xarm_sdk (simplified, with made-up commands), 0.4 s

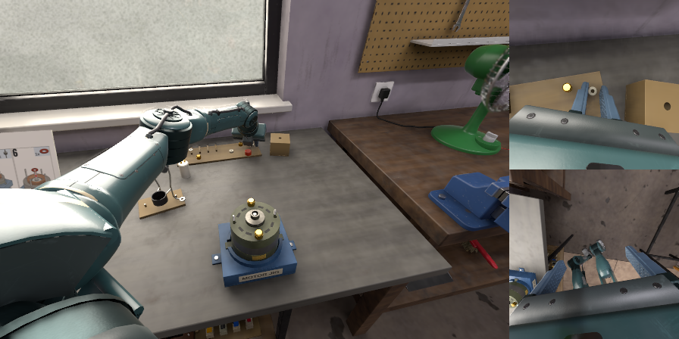R 351 -261 233, 1 0 -100, -37 -93 0, 110. L 717 467 24, 54 24 -81, 41 -91 0, 21. Base. Camera 101 48 472, 66 44 -61, 55 -83 0
right.set_servo_cartesian([350.8, -261.1, 233.1, -179.9, -0.3, -22.0])
right.set_gripper_position(850)
left.set_servo_cartesian([717.2, 467.0, 24.3, 179.9, -36.2, 24.3])
left.set_gripper_position(164)
base.move(0.0, 0.0, 0.0)

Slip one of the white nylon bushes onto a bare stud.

right.set_servo_cartesian([351.0, -261.0, 233.0, -179.9, -0.3, -22.0])
left.set_servo_cartesian([716.9, 467.4, 24.3, 179.9, -36.2, 24.3])
left.set_gripper_position(11)
base.move(0.1, 0.0, 0.0)
